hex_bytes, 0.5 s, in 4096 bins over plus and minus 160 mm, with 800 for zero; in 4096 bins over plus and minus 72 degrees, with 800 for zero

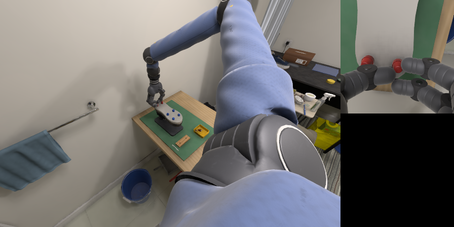R -101 675 793, 1 100 0, -71 0 -71, 0, tips 0 -14 159, 15 14 161, -15 3 156. Base. Head -50 44. Camera 848, 0 70 72, 100 0 0

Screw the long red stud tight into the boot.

82D7B17FA8037FDDEFFFF800800800800800800800800800800800800800800
